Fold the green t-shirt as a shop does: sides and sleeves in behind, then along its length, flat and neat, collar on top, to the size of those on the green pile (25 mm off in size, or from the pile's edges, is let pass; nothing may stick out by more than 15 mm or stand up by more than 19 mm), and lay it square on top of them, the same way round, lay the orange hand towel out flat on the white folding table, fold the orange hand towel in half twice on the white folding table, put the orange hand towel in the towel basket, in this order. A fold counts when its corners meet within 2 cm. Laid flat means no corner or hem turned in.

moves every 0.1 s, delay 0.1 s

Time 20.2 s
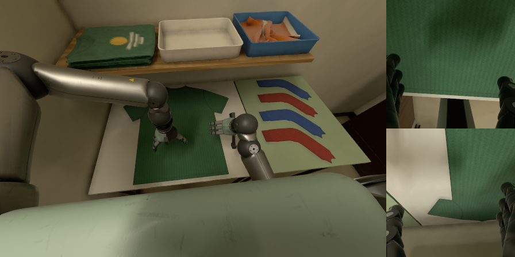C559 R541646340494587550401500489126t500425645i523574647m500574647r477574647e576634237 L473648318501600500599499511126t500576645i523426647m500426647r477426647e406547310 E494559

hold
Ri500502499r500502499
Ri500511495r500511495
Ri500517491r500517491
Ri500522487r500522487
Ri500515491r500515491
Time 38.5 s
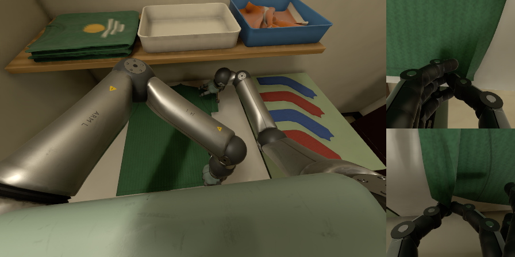C559 R530647407495585552401500489000t500489645i523577645m500505647r477584643e571611303 L521655278500600500599500511000t500505645i523498646m500491649r477498646e465553314 E494559

Lt500500499m500505498r500499500
hold
Lt500499499m500505498r500501500
Lt500498500i500501500
Lt500498500m500505498r500501500
hold
Lt500499500
Li500499500m500504498r500499500
Lt500500499
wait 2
Lt500498499i500501500m500505498r500501500
hold
Lt500504503i500491503m500498501r500491504
Lt500525508i500467507m500477505r500467507
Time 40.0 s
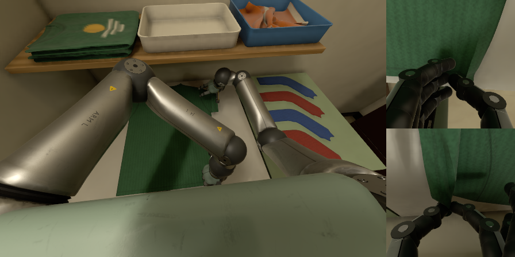C559 R530647407495585552401500489000t500489645i523578645m500505647r477584643e571611302 L521655278500600500599500511000t500506644i523497647m500492648r477497646e465553314 E494559

Lt500551507i500427499m500458504r500430500
Lt500558502i500414484m500449501r500416484
Lt500550496i500436480m500454495r500436481
Lt500529494i500466483m500469493
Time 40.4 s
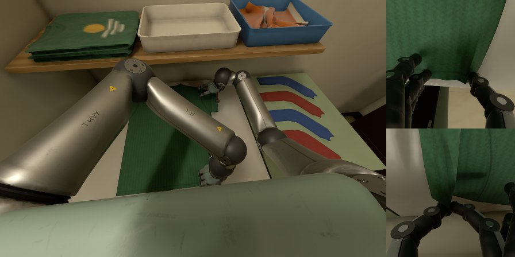C559 R530647407495585552401500489000t500489645i523578645m500505647r477584643e571611302 L521655278500600500599500511068t500543653i523436651m500457654r477438651e465553314 E494559

Lt500519493i500487491r500487491
Li500491492r500490492
Lt500505497m500498499
L500499499t500498499m500504500
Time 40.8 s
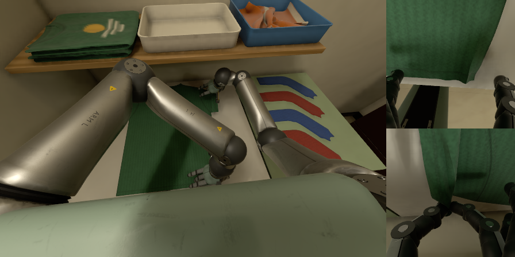C559 R530647407495585552401500489000t500489645i523578645m500505647r477584643e571611302 L521655278500600500599500511126t500574646i523400632m500427647r477401632e465553314 E494559

Lt500493500m500508500
L500500499t500490500m500510500
L500500499t500490499m500510499
L501500499t500491499m500510499
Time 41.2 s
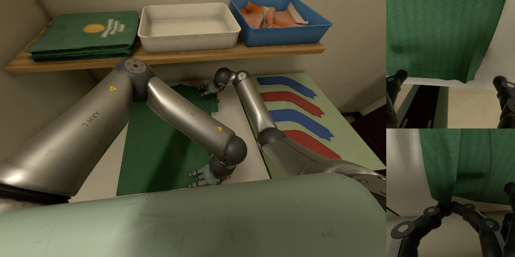C559 R530647407495585552401500489000t500489645i523578645m500505647r477584643e571611303 L521655278500600500599500511113t500567646i523402633m500436647r477398630e465553314 E494559

L501500499t500493499m500511499
Lt500494500m500511500
L500500498t500494500m500511500
Lt500493500m500511501
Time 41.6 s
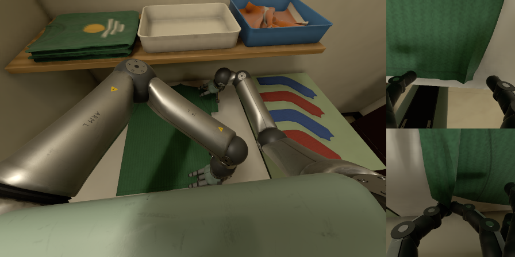C559 R530647407495585552401500489000t500489645i523577645m500505647r477584643e571611302 L521655278500600500599500511092t500558645i523402633m500449646r477398629e466553314 E494559

L501500499t500492499m500512500
L501501499t500491500m500512500
Lt500491500m500512500
L500500499t500491500m500511500
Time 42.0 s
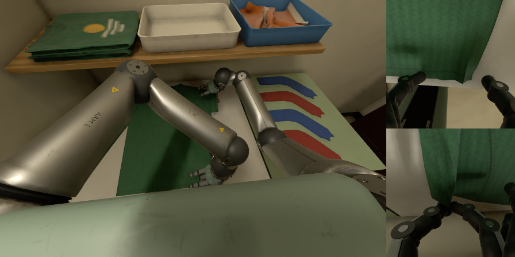C559 R530647407495585552401500489000t500489645i523578645m500505647r477584643e571611303 L522655278500600500599500511073t500552645i523402633m500460647r477398629e466554313 E494559

L501500499t500491500m500505500
Lt500491500m500505500
L501500499t500491500m500504500
L501500499t500490500
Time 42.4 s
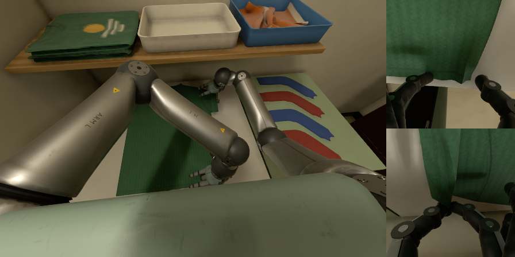C559 R530647407495585552401500489000t500489645i523578645m500505647r477584643e571611303 L523656278500600500599500511053t500541645i523402633m500470647r477398629e467554313 E494559

L501500498t500489500
L501500498t500493499i500496497m500511497r500501501
Lt500499500i500495496m500501500r500499500
L500501499t500498500m500499500
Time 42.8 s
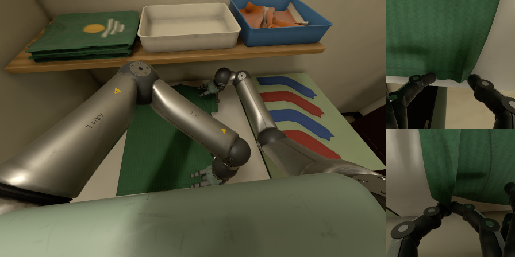C559 R530647407495585552401500489000t500489645i523578645m500505647r477584643e571611302 L523656278500600500599500511040t500532645i523402633m500474646r477398629e467554313 E494559

L501501499t500497500
Lt500497500
L501500499
hold
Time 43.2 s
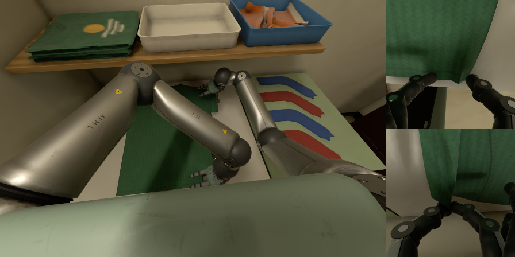C559 R530647407495585552401500489000t500489645i523578645m500505647r477584643e571611302 L524656278500600500599500511038t500530645i523398630m500474646r477398630e468555313 E494559

L500500499
L500500499
hold
L500500499
L501500499
hold
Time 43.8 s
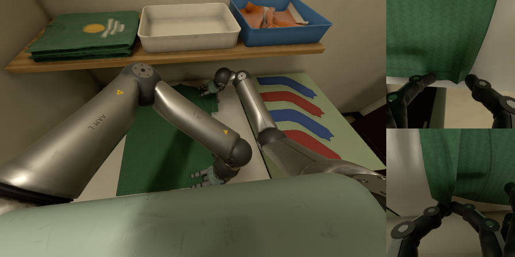C559 R530647407495585552401500489000t500489645i523578645m500505647r477584643e571611303 L524657278500600500599500511038t500529645i523398630m500474646r477398630e468555313 E494559

L500500498
hold
L500499499
hold
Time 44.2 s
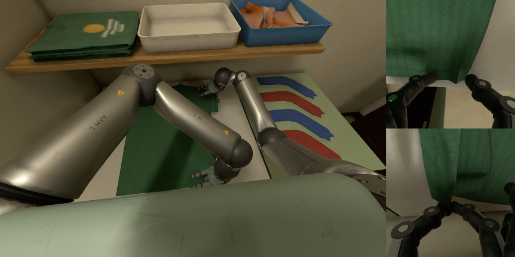C559 R530647407495585552401500489000t500489645i523578645m500505647r477584643e571611303 L525657278500600500599500511038t500529645i523398630m500474646r477398630e469555312 E494559

hold
L499502499t500499500
L500505499i500499499m500501500
L500506499t500493498i500501500m500510497r500501500
L500505499t500499500i500499499m500501500r500499499
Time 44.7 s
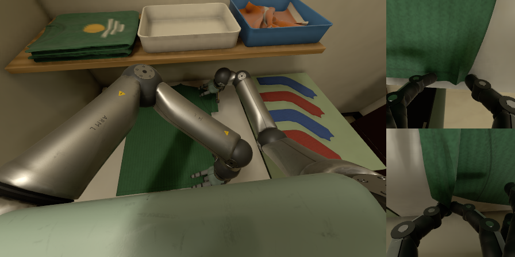C559 R530647407495585552401500489000t500489645i523578645m500505647r477584643e571611303 L525659278500600500599500511037t500528645i523399630m500474646r477398630e469556312 E494559

L500503499t500497499m500504499
Lt500489497i500499499m500513496r500499499
Lt500499500i500497497m500501500r500497497
Lt500493499i500499499m500509498r500500499
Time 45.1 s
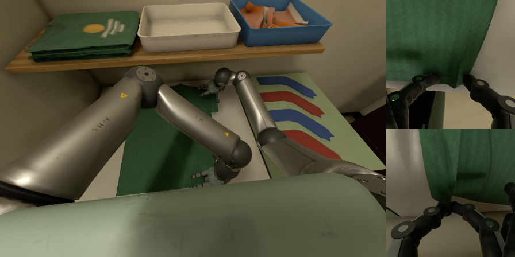C559 R530647407495585552401500489000t500489645i523578645m500505647r477584643e571611302 L525660278500600500599500511026t500524644i523400632m500480645r477400632e469557312 E494559

Lt500505502i500496496m500491503r500496496
L499500499r500496496
L499501499r500493494
L499502499i500498498m500496501r500496496
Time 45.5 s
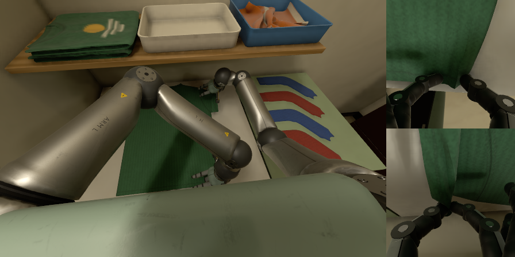C559 R530647407495585552401500489000t500489645i523578645m500505647r477585643e571611303 L525660278500600500599500511028t500524645i523401632m500478646r477402633e469557312 E494559

L500502499r500496496
L500502499
L499502499r500496496
L499502499i500495496r500496496
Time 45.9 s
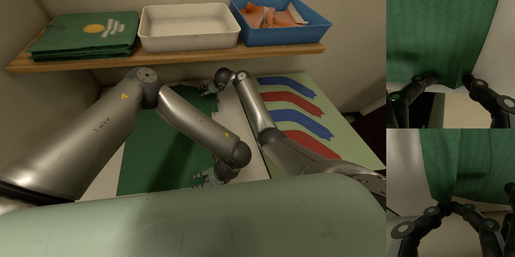C559 R530647407495585552401500489000t500489645i523578645m500505647r477585643e571611303 L525661278500600500599500511031t500525645i523402633m500477646r477401632e470557312 E494559

Lm500499501
Li500497497
Li500497497
Lt500502500i500497497
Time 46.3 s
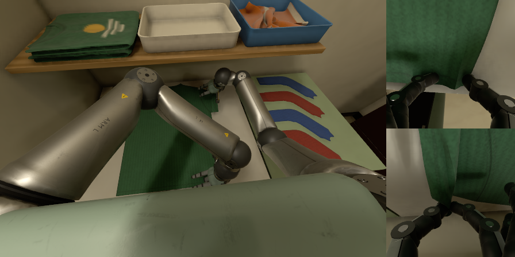C559 R530647407495585552401500489000t500489645i523578645m500505647r477585643e571611303 L525661278500600500599500511031t500525645i523401632m500477646r477401632e470557312 E494559

hold
Lt500501500i500496497r500496497
Lt500496501m500503501
L499502499m500504501
L498502499
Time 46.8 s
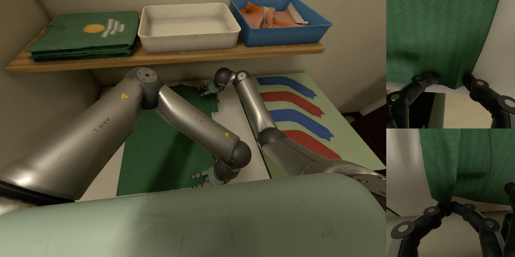C559 R530647407495585552401500489000t500489645i523578645m500505647r477585643e571611303 L525661278500600500599500511029t500524645i523398630m500478646r477398630e470557312 E494559

L497502499t500495500m500505500
L497502499t500494500m500505500
L497501499m500505500
Lt500495500m500504500
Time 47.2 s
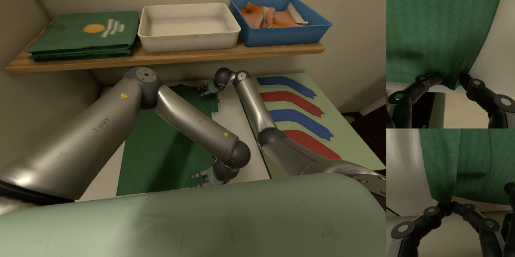C559 R530647407495585552401500489000t500489645i523578645m500505647r477585643e571611303 L525661278500600500599500511020t500520645i523397629m500482646r477397629e469557312 E494559

L498502499t500495500m500504500
L497502499t500495500m500504500
Lt500495500m500504500
L497501499t500495500m500504500
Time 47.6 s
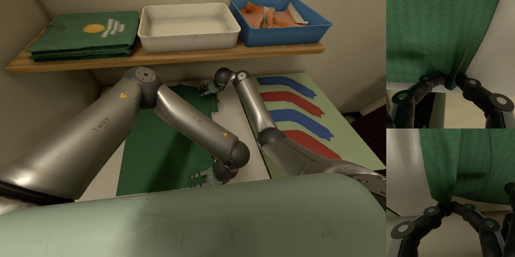C559 R530647407495585552401500489000t500489645i523578645m500505647r477585643e571611303 L524661278500600500599500511010t500515645i523397629m500487646r477397629e469557312 E494559

L497502499t500495500m500504500
Lt500495500m500504500
Lt500499500m500504500
L498502499t500501500m500505500
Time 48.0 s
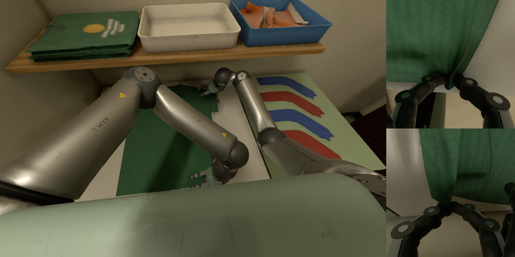C559 R530647407495585552401500489000t500489645i523578645m500505647r477585643e571611303 L524661277500600500599500511004t500511645i523397629m500489647r477397629e468557312 E494559

Lt500491496i500501501m500513495r500502501
Lt500478489i500505504m500529483r500504504
L499501499t500468480i500506505m500541468r500506505
Lt500467479i500506505m500542466r500506505
Li500506505r500506505
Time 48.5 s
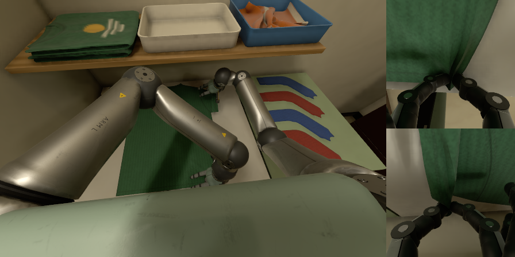C559 R530647407495585552401500489000t500489645i523578645m500505647r477585643e571611303 L524661277500600500599500511000t500510645i523403633m500492645r477403634e468557312 E494559

Li500506505r500506505
Li500507505r500507505
Li500506504
R497497499 L498499499
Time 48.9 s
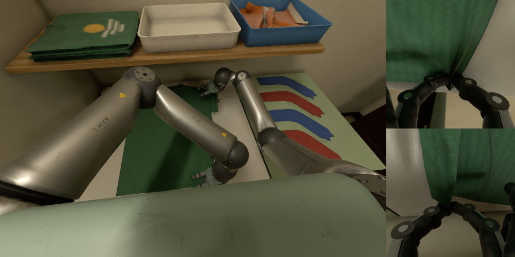C559 R530647407495585552401500489000t500489645i523578645m500505647r477585643e571611303 L524661277500600500599500511000t500510645i523410639m500492645r477410639e468557312 E494559

R494495499501500500500 L497497499i500504502r500504502
R492493498502500500500 L497494499i500504502r500505503
R490493497502500500500 L496492499i500505503r500505503
R489493498502500500500 L496492499i500505503r500505503
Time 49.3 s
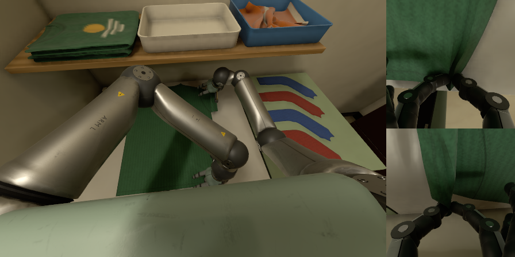C559 R527645406495584554401500489000t500489645i523577645m500505647r477585643e570611302 L523658277500600500599500511000t500510645i523415642m500492645r477415642e467556313 E494559

R490493498502500500500 L496492499r500503501
R491492498502500501500 L496492499
R491493498502500501500 L497493499i500501500r500501500
R493495498502500500500 L498495499r500503501
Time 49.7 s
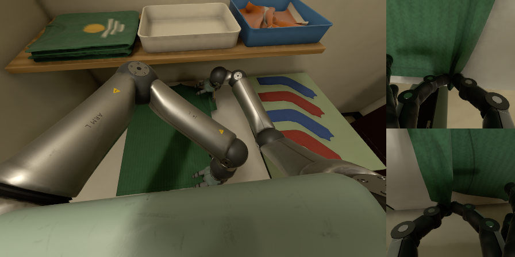C559 R524643406494583556401500489000t500489645i523577645m500505647r477585643e570611302 L521656277500600500599500511000t500510645i523418644m500492645r477418643e466554313 E494559

Lr500504502
Li500502501
Li500503501
hold
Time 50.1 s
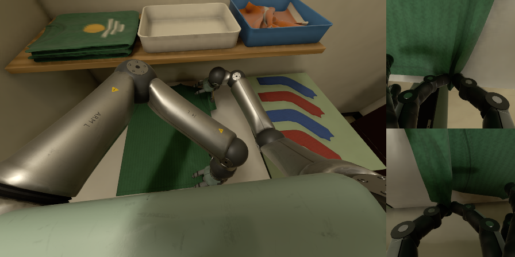C559 R522642406494582557401500489000t500489645i523577645m500505647r477585643e570612302 L521655277500600500599500511000t500510645i523421645m500492645r477422645e466554313 E494559

Li500502501
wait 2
R493494499501500500500 L498499499
R487489498502500500500 L498498498
R482487497503500500500 L498497499
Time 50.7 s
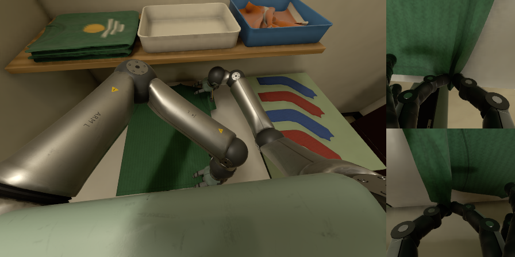C559 R521641406494581558401500489000t500489645i523577645m500505647r477585643e569611302 L521655277500600500599500511000t500510645i523422645m500492645r477422645e466554313 E494559

R481488496503499500500 L497497499
R481488497503500500500 L497497499
R480488497503500501500 L498497498
R478490496503500501500 L498496498
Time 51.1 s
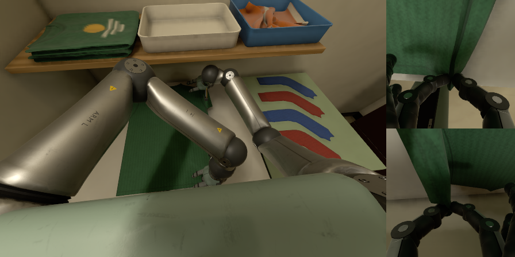C559 R512636405493578562401500489000t500489645i523577645m500505647r477585643e567611304 L520654277500600500599500511000t500510645i523422645m500492645r477422645e465553314 E494559

R476491496503500500500 L497496499
R475492496503500500500 L497497499
R475494496 L497497499
R476495496502500500500 L497496499
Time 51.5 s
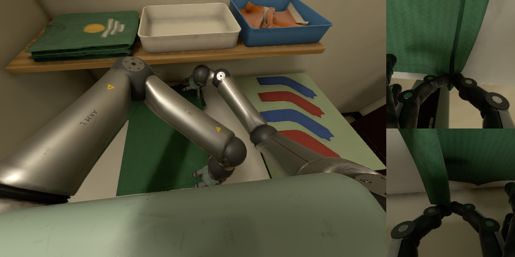C559 R503633404493576564401500489000t500489645i523577645m500505647r477585643e565610305 L519653277500600500599500511000t500510645i523422645m500492645r477422645e464552314 E494559

R477495496503500500500 L497497499
R478496496 L497497499
R479497496502499501500 L498497499
R480497497 L498497499
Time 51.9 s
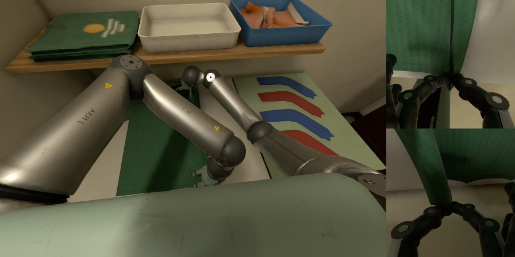C559 R493631403493574566401500489000t500489645i523577645m500505647r477585642e561607308 L518651277500600500599500511000t500510645i523422645m500492645r477422645e464551314 E494559

R482498497501500500500 L498498499
R489498498
R496499498 L499499499
hold
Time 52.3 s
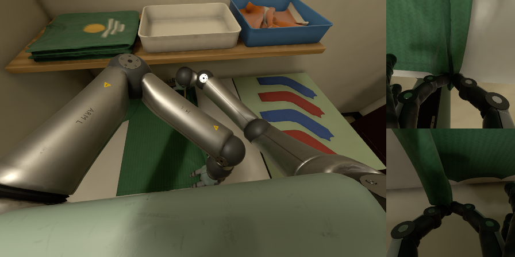C559 R487631402492573567401500489000t500489645i523577645m500505647r477585642e559606309 L518651277500600500599500511000t500510645i523422645m500492645r477422645e463551314 E494559

hold
hold
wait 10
B500502500
B500512500
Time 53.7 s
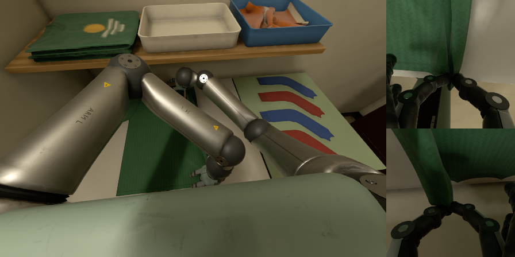C559 R487631402492574567401500489000t500489645i523577645m500505647r477585642e558606309 L518651277500600500599500511000t500510645i523422645m500492645r477422645e463551314 E494559

B500528500
B500539500
B500540500
B500531500
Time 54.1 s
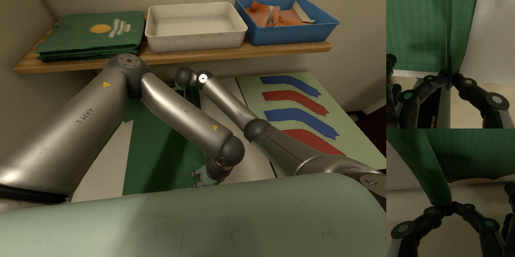C559 R486631402492573567401500488000t500489645i523577645m500505647r477585642e556606309 L517651277500600500599500511000t500510645i523422645m500492645r477422645e460551314 E494559

B500514500
hold
hold
hold
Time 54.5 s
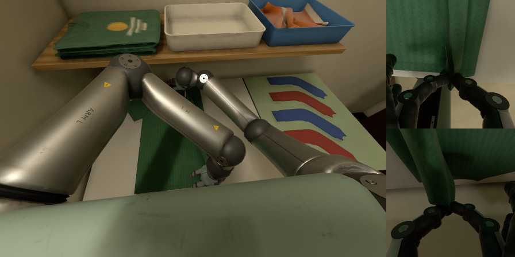C559 R488631402493573567401500489000t500489645i523577645m500505647r477585642e560606309 L519651277500600500599500511000t500510645i523422645m500492645r477422645e465551315 E494559

hold
hold
hold
hold
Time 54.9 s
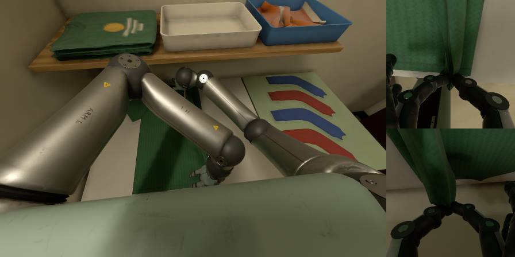C559 R487631402492573567401500488000t500489645i523577645m500505647r477586642e559606309 L518651277500600500599500511000t500510645i523422645m500492645r477422645e464551314 E494559

hold
hold
hold
hold
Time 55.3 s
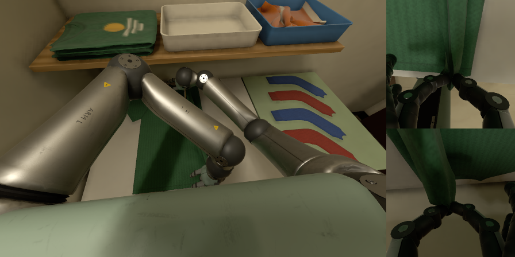C559 R487631402492573567401500489000t500489645i523577645m500505647r477586642e558606309 L518651277500600500599500511000t500510645i523422645m500492645r477422645e463551314 E494559

R495503498499500500500 L498501499500500499500
R490508498498500500500 L498503499500500498500
R487511498498500499500 L497503499501500497500
R487512498498500499500 L497503499501500496500
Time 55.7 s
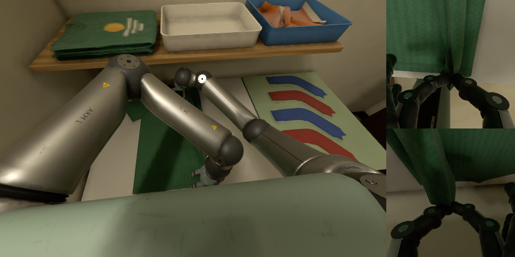C559 R484634402492575566401500489000t500489645i523577645m500505647r477586642e556605310 L518652277502600500599498511000t500510645i523422645m500492645r477422645e461552315 E494559

R487513497497500500500 L497504498500500496500
R486514498497500500500 L497505498500500496500
R487516498497500500500 L497505498501500496500
R487517497496500500500 L496505499501500496500
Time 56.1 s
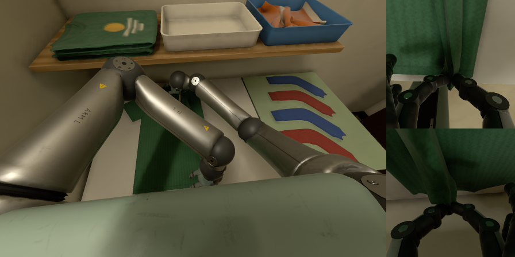C559 R479640401493578563401500489000t500489645i523577645m500505647r477586642e551604310 L517654277508600501599492511000t500510645i523422645m500492645r477422645e457554316 E494559

R489517497496500499500 L496504499501500496500
R489516498496500499500 L497504499500500496500
R491516499496500500500 L497504499500500497500
R492515498496500500500 L498504499501500497500
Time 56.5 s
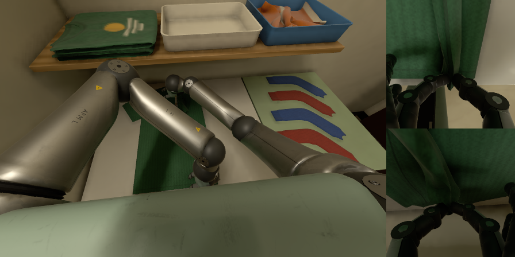C559 R475647401494581558401500489000t500489645i523577645m500505647r477586642e546603311 L516656277513599501599487511000t500510645i523422645m500492645r477422645e453556316 E494559

R493514498496500500500 L498504498501500497500
R494512498497500500500 L498503498500500497500
R497507499498500500500 L499502499500500498500
hold
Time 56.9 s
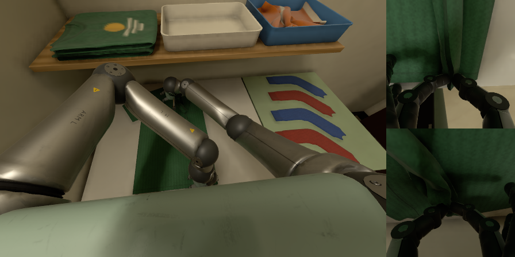C559 R472655400494585553401500489000t500489645i523577645m500505647r477586642e541601311 L515658276517598502598483511000t500510645i523422645m500492645r477422645e450558317 E494559

R500499499500500500500
hold
Rt500532479r500504497 Lm500541468
Rt500522487i500507497m500467476r500507495 Lt500479487i500494497m500530480r500493497
